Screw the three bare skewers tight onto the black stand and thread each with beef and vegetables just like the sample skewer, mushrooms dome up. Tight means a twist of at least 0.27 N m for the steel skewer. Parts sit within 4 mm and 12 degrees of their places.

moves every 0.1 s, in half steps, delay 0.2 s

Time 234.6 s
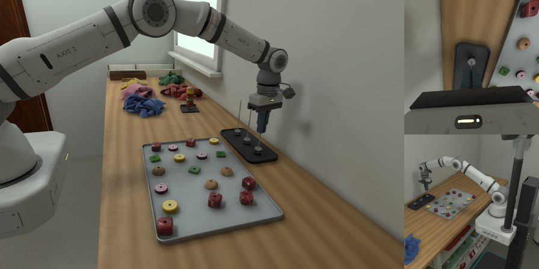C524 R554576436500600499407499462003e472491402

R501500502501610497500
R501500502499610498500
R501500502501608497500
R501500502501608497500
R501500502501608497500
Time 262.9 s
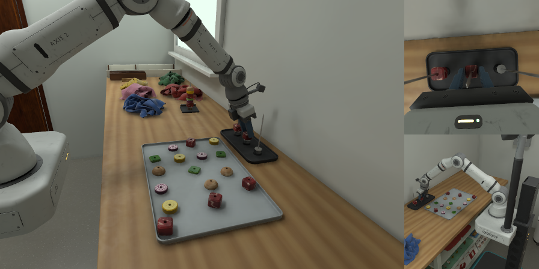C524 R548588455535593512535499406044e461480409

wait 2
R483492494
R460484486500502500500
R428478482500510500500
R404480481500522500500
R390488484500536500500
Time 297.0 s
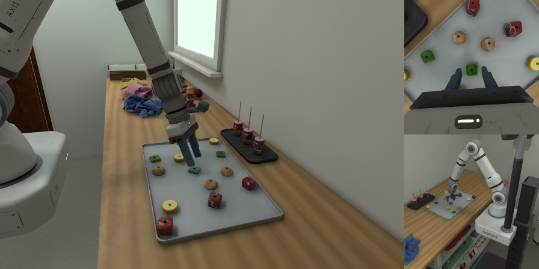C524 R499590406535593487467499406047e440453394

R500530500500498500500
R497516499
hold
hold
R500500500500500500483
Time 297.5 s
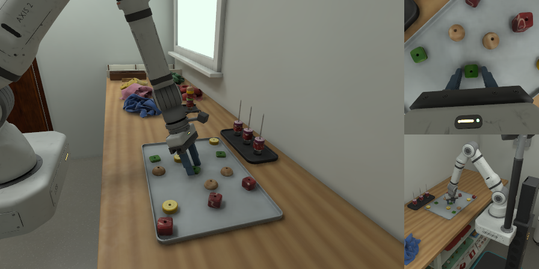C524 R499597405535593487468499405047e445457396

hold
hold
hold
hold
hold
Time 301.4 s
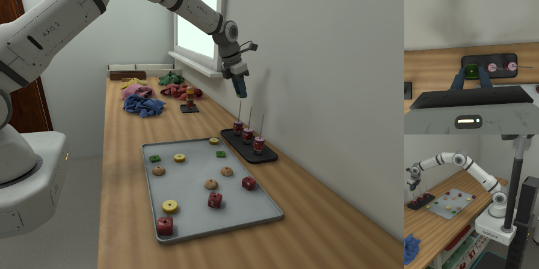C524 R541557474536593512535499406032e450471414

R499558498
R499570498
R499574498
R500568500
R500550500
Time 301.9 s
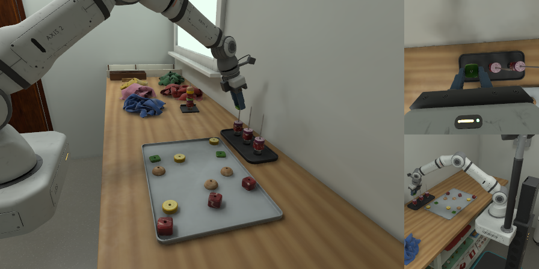C524 R541571474536593512535499406032e453476416

R499534498
R499514498
R499506498500500500516
hold
hold
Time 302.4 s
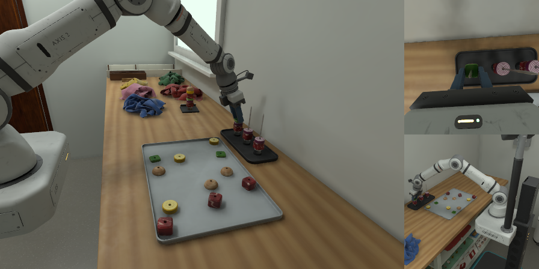C524 R541581474536593512535499406032e455480418

hold
hold
hold
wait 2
R483492496
R466486486500502500500
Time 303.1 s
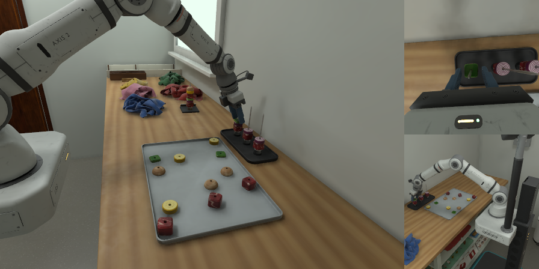C524 R541581473536593512535499406048e455480418

R448484463500510500500
R442490437500520500504
R452504414500532500500
R466516401501542502500
R475524396499546503500
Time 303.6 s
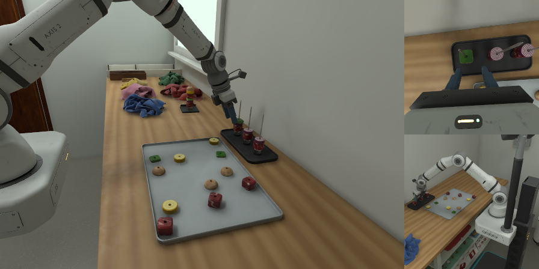C524 R530579464537593508526499403049e448468413

R476526398498544501500
R476528404500536500500
R477532417500528500500
R484528440498516501500
R489520463498506501500
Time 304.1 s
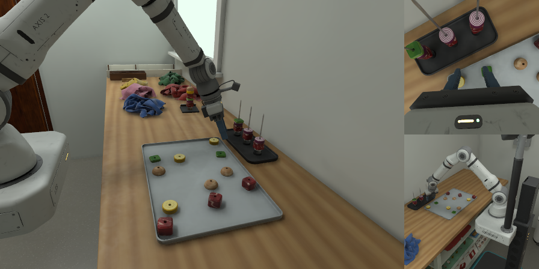C524 R523585438537593496490499401052e448463405

R495510483
R499504492
hold
hold
hold
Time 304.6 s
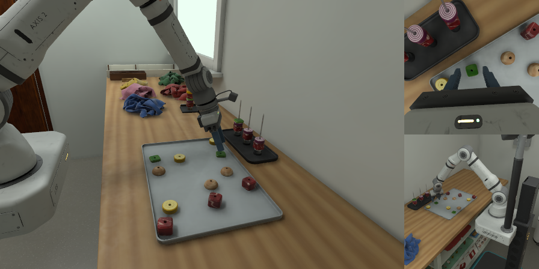C524 R521589431537593493485499401052e448463404

R500516500
R500534500
R500538500
R500530500
R500516500
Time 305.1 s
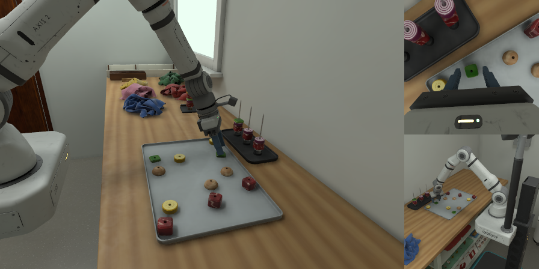C524 R521595431536593493485498401052e451466405

hold
hold
R500498500500500500477
hold
hold
hold
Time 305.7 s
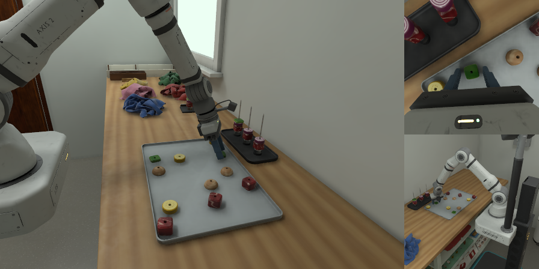C524 R521597431537593493485498401052e452468406

R497500499
hold
hold
R500500500
hold
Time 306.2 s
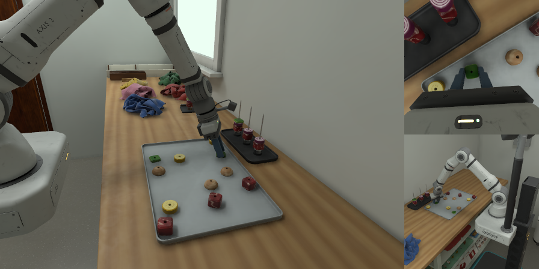C524 R521596431537593493485498401032e452468406

hold
R500480500
R500454500
R503420503500498500500
R506398504500496500500
R507386508500496500500
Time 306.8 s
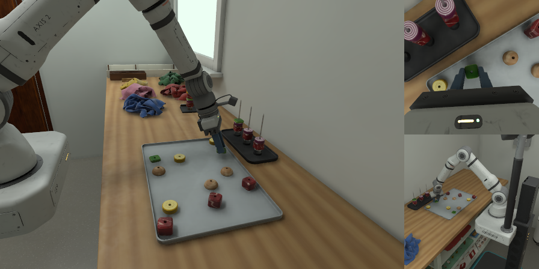C524 R522588431537593493485498401032e448463404

R510386509500494500500
R522392521500488500500
R538404534500480500500
R559434554500468500500
R575464569500458500500
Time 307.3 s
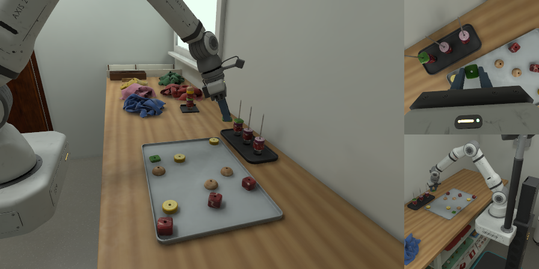C524 R525562435537593496493499400032e439454398

R582490575500454500500
R578500570500456500500
R559502554499466498500
R538502536499478498500
R518500518
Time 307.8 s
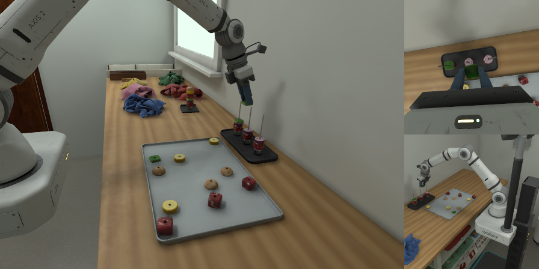C524 R545556453535593510531498405032e450465404

R506500504502496499500
hold
hold
R500500500
hold
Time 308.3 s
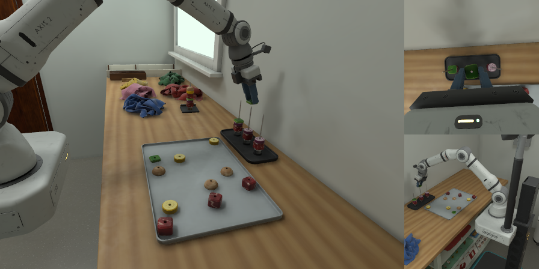C524 R548556455535593512535499406032e452467404

hold
R499510498
R499522498
R499536498
R500544500
R500558500
R500568500
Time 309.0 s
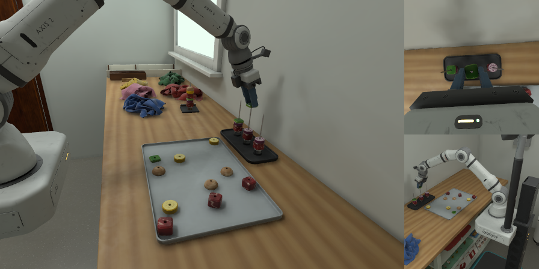C524 R548561455535593512535499406032e454469405

R500574500
R500566500
R500550500
R499530498
R497514499
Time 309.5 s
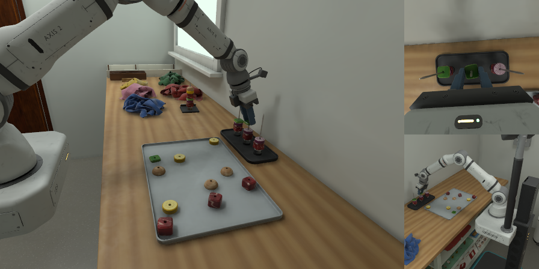C524 R548578455535593512535499406032e458476408

R498504501500500500516
hold
hold
hold
hold
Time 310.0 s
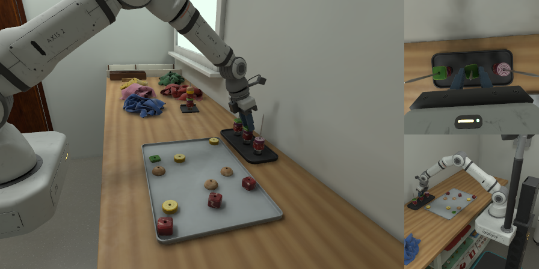C524 R548581455535593512535499406042e459476408

hold
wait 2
R482492492
R462486485500504500500
R435482473500526500500
R420486463500550500500
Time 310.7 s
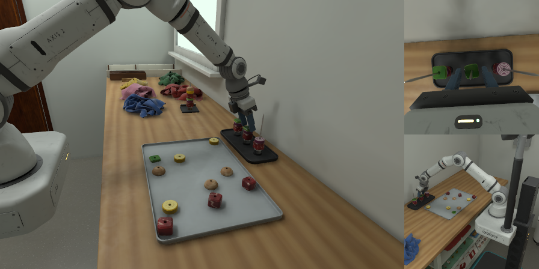C524 R545580454535593512535499406048e456473408

R422494463500570500500
R431502463500582500500
R436508465500586500500
R436510464498586501500
R436506464498588501500
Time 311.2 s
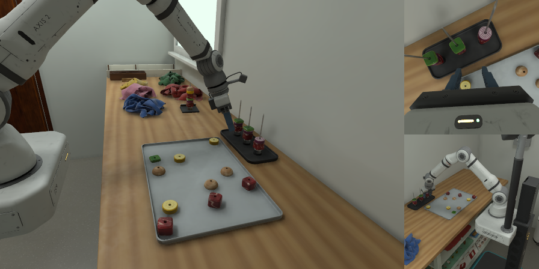C524 R527579445537593492482499402048e446464409

R434506466500588500500
R433508467500586500500
R431508468501586502500
R431508468501586502500
R431508470499586503500
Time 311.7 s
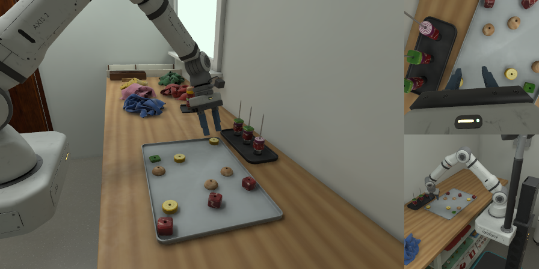C524 R511580437524593470423499436048e443464411

R430508470499586503500
R430508472500588500500
R430506472500588500500
R429508475501586502500
R430508477501586502500
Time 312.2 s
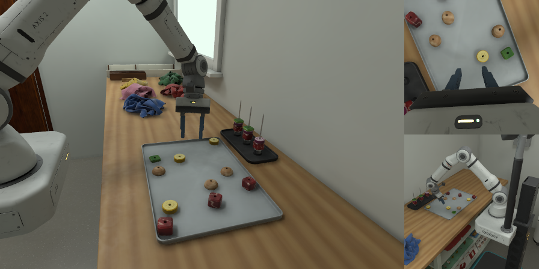C524 R492582429494593463401500516048e443462409

R429510475500584500500
R424516473500580500500
R424522473501570502500
R440524479501546502500
R462520485500522500500
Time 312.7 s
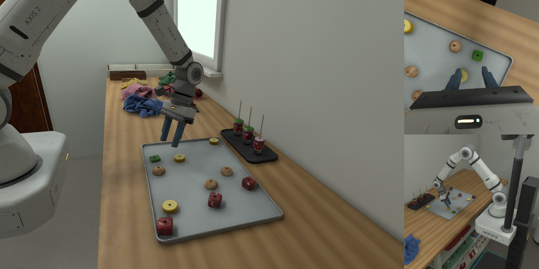C524 R472586422470593477439500579048e442458403

R480510493
hold
hold
hold
hold
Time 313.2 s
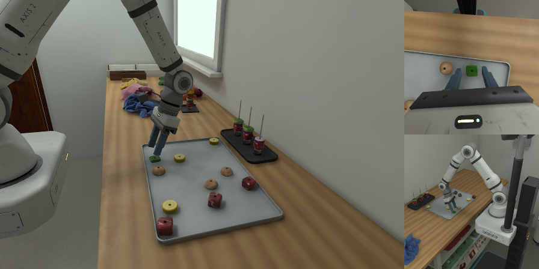C524 R465589420467593482451500587048e441457402

R499518498
R499536498
R502540499
R502530499
hold
R499504498
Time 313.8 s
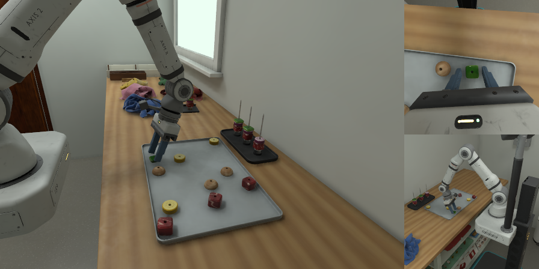C524 R465595420467592482451500587048e445460404

R500500500
R500500500500500500482
hold
hold
hold
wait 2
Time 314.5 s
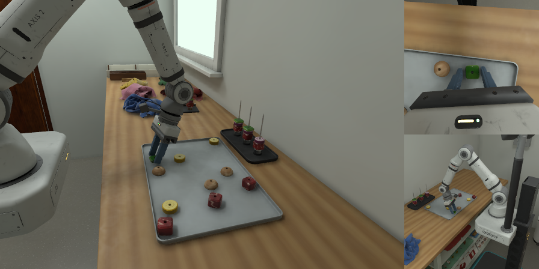C524 R465597419467593482451500587038e446461405

hold
R500500500500500500497
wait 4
R503478501500498500500
R509456501500490500500
R534440504502466499500
R561438506500442500500
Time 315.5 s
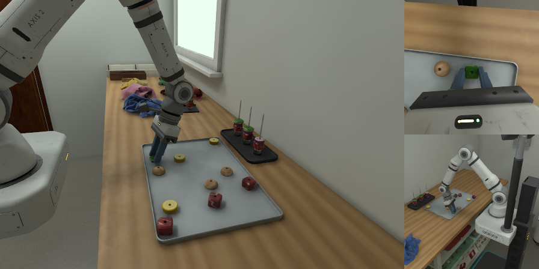C524 R466594420467593481450500587032e444459403

R579442509498426501500
R584450509498422501500
R584452509500422500500
R584454511500420500500
R585454513500420500500
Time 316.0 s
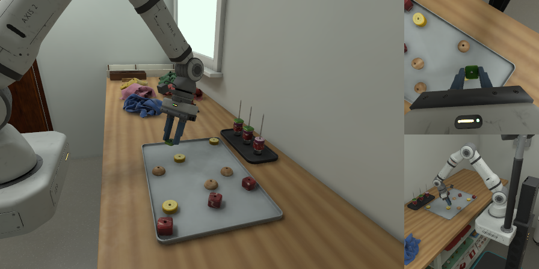C524 R483579421481593467411499547032e441458404

R585454513499420498500
R585454513499422498500
R584454515499422498500
R585454517500420500500
R585454517500420500500
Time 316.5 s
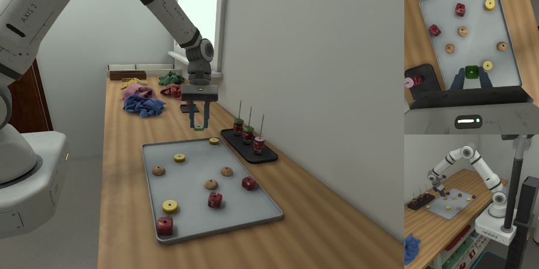C524 R503568424505593463401498484032e440457403

R585460517499420498500
R583466518499422498500
R582474521500422500500
R582482521500420500500
R582490521500420500500
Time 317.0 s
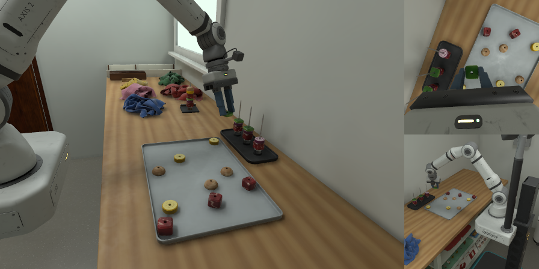C524 R527557429529593477441498419032e442457400

R579496520501420497500
R576500521502424499500
R568502518500430500500
R554502515500446500500
R534502510501462497500
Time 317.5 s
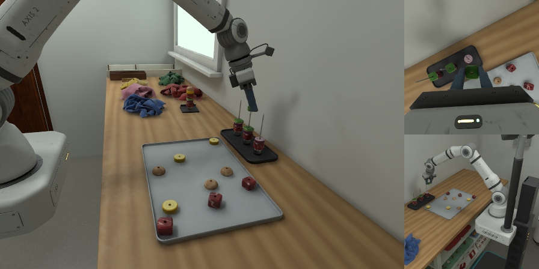C524 R548555435537593501507498400032e451462397

R515500505502480499500
hold
R500500500
hold
R500500500
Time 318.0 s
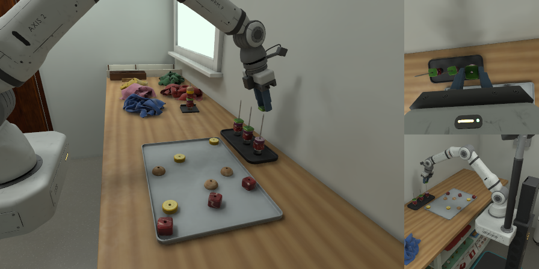C524 R554555436536593510531499405032e455465396

hold
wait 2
R500510500
R500522500
R500536500
R500544500
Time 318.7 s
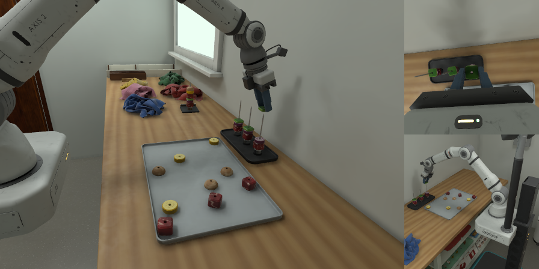C524 R554557436536593510530499405032e455466396

R500558500
R499570498
R499572498
R500564500
R498548501
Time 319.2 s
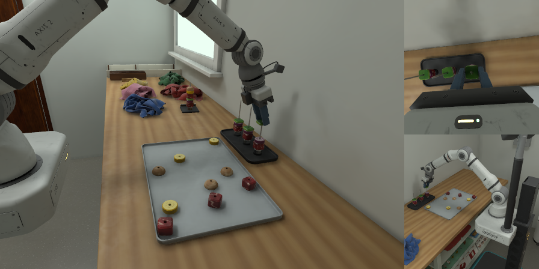C524 R554572436535593510530499405032e460471398

R498532501
R500514500
R500504500500500500516
hold
hold
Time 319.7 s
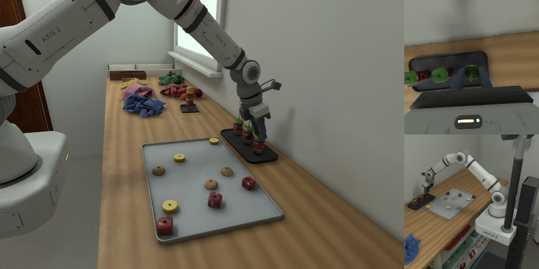C524 R554581436536593510530499405032e462475399

hold
hold
hold
hold
hold
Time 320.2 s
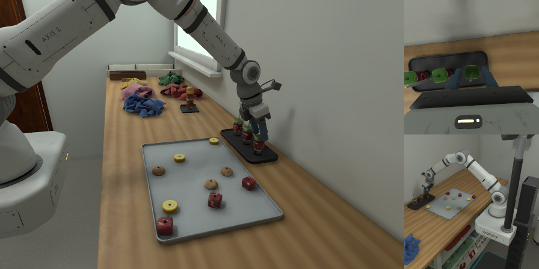C524 R554581436536593510530499405048e462475399

R481494495
R462486485499506498500
R449482465499522498500
R450488445500538500497
R467498434501550502500
R483506431500556500500
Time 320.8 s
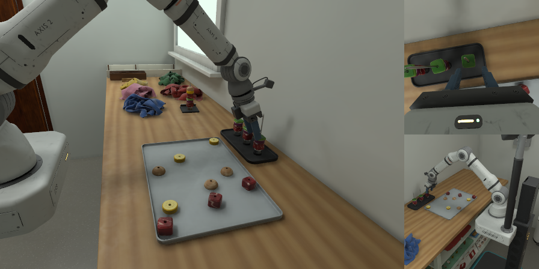C524 R545578430537593505516498401048e456467397

R490510433500556500500
R489510431500556500500
R489508431500558500500
R490510433498558501500
R490512433498558501500
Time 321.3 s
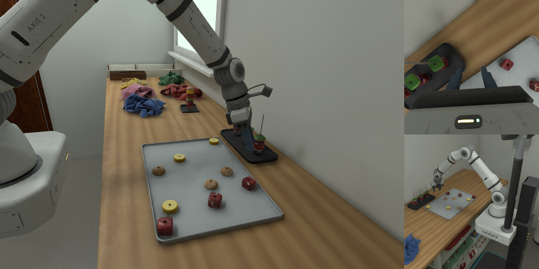C524 R542580412535593487467499406045e455465394

R488514429500556500500
R486518424500552500500
R485524422500546500500
R490524437500532500500
R492520458500516500500
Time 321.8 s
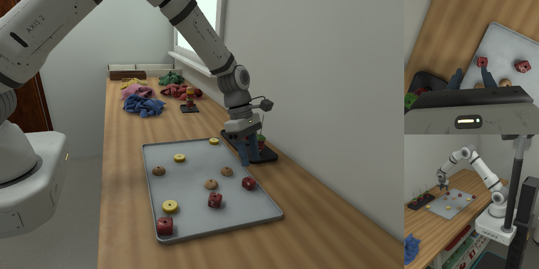C524 R538585393525593472427499432045e459467389

R494510481
hold
R502500499
hold
R500500500
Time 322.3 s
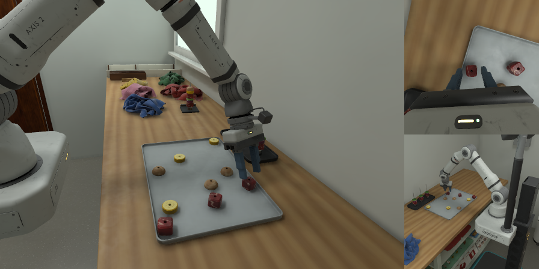C524 R537587388523593470422499437045e460467387

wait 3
R500514500
R500526500500502500500
R500530500
R500522500
R500512500
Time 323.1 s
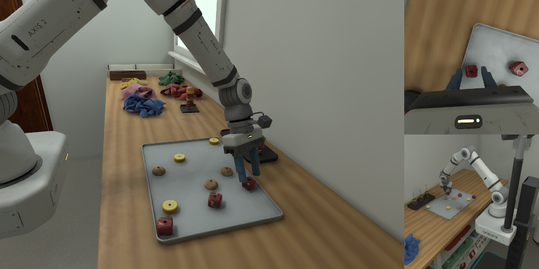C524 R537592388522593470422499438045e462470388

R500506500
hold
R498500501500500500482
hold
R500498500
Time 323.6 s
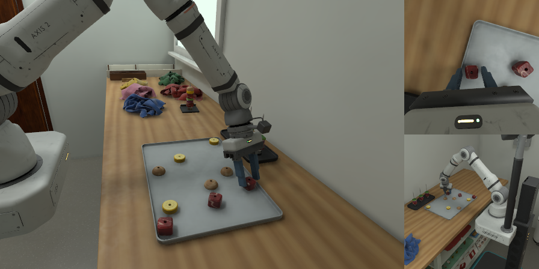C524 R537594388522593470422499438045e463471388

hold
hold
hold
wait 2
R499480503
R499460509500496500500
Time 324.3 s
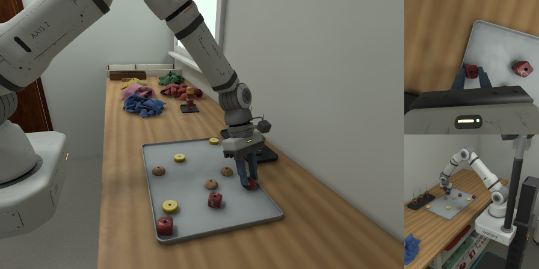C524 R537593388522593470422499438030e463471388

R501440534500486500500
R503432561500474500500
R504434585500464500500
R504440594498460501500
R505444597500460500500
